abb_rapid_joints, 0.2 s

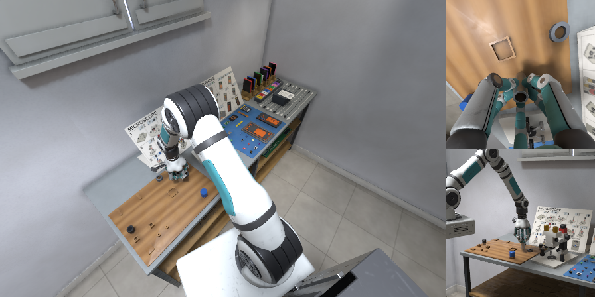R joints -10 46 100 0 34 63, 594 95 81, 1 0 -100, 61 -79 1, 19, tips 0 -18 145, 17 -6 145, 10 14 145, -10 14 145, -17 -6 145. Torso joints 721. Base. Camera 12 150 904, 58 -32 -75, -48 -88 0
MoveAbsJ [-10.2,45.7,100.1,-0.5,33.8,62.7], vmax, fine, tool0;
g_MoveTo 19.5;
Set_thumb [0.0,-18.1,145.4];
Set_index [16.9,-6.3,145.3];
Set_middle [10.5,14.3,145.2];
Set_ring [-10.2,14.1,145.2];
Set_little [-17.2,-5.6,145.3];
Set_torso [720.7];
Set_base [0.0,0.0,0.0];

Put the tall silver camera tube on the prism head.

MoveAbsJ [-9.2,41.8,100.9,-0.5,36.9,55.7], vmax, fine, tool0;
g_MoveTo 4.6;
Set_thumb [0.0,-4.9,138.1];
Set_index [-2.1,0.6,133.5];
Set_middle [-2.0,-2.1,132.8];
Set_ring [2.2,-2.1,133.0];
Set_little [2.8,0.7,132.9];
Set_base [0.2,0.0,0.0];
